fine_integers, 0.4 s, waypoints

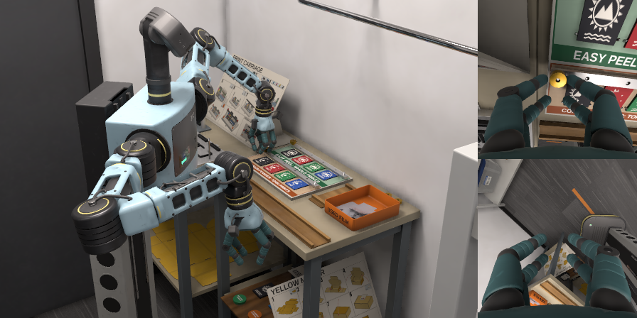R 364 -298 191, 17 0 -98, -98 0 -17, 30, tips 19 -23 131, 19 23 131, -19 23 131, -19 -23 131. L 197 604 30, -3 -3 -100, 78 -63 -1, 26, tips 18 21 131, 19 -21 131, -19 -17 130, -19 17 130. Base. Camera 636 -1456 1018, -22 87 -44, 97 24 -2
36416,-29790,19121,-21342,21273,-1885,3013,1866,-2311,13117,1857,2322,13094,-1857,2290,13129,-1857,-2291,13131,19695,60369,3050,28204,13472,-689,2588,1847,2081,13064,1857,-2127,13111,-1857,-1747,12983,-1857,1675,12952,0,0,0

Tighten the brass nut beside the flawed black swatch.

36407,-29808,19119,-21332,21264,-1856,3036,1865,-2298,13114,1857,2392,13146,-1857,2291,13124,-1857,-2348,13064,21406,59951,2936,18283,25609,-44,2572,1902,2107,13142,1857,-2138,13106,-1857,-2057,13074,-1857,2180,13132,1,1,1
